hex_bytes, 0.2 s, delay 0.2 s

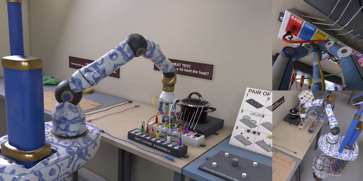R 177 508 1451, 0 100 0, 77 0 -64, 3, tips 0 -9 146, 9 6 147, -8 5 147. Base. Camera 590, 1 24 97, 100 -4 0

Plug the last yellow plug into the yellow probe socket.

8087FB7CF800800800FFA8008177F97EF7F87FA8137FA7F7800800800
